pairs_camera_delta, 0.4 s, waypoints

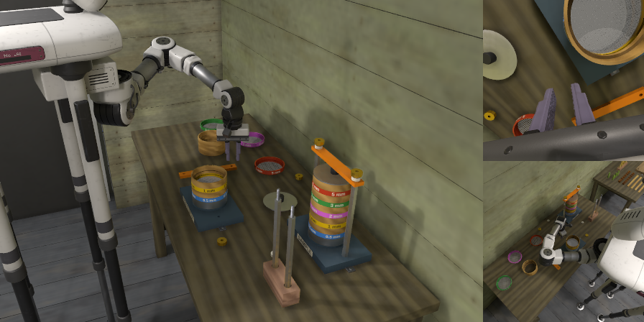R -30 -15 1575, 0 88 48, -100 1 -2, 24. Base. Camera 1673, 0 -87 -49

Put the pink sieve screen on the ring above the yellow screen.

position x=+45 y=-43 z=+145 rotation rx=+0.0 ry=+13.0 rz=+6.8 | base forward=+0 left=+0 turn_left=+0.0
